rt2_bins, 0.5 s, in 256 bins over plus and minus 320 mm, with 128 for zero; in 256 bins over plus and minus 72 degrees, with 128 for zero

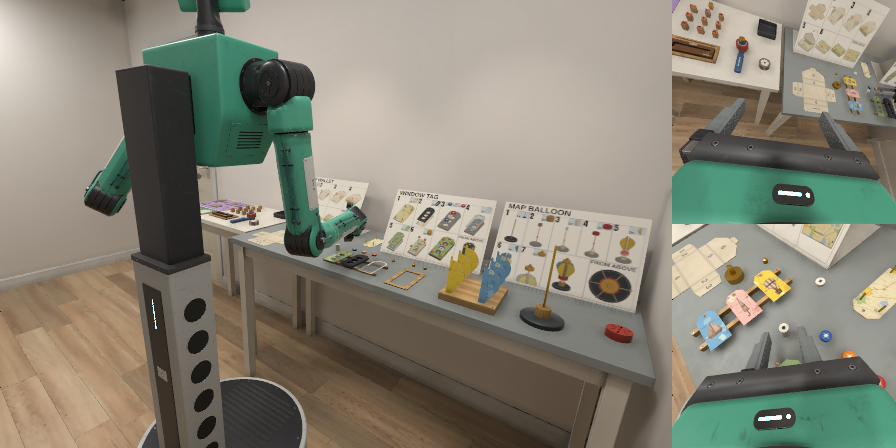R 581 -94 64, 47 60 -64, 79 -61 0, 39. L 330 561 301, 76 -23 -61, -17 -97 15, 110. Base. Camera -583 -830 500, 81 53 -26, 55 -83 2

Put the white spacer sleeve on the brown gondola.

0 134 138 113 128 128 128 164 128 128 128 128 128 128 0 128 128 128
